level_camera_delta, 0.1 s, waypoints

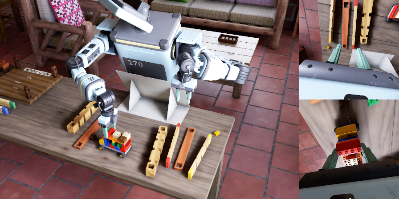R -233 1130 1294, -1 100 0, 46 0 89, 63. L 142 932 1289, -1 100 0, -89 -1 46, 43. Base. Camera 1244, -1 58 81, 100 2 0

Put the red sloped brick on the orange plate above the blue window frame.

R499520503500500500490 L499500498500500499500 B500500500
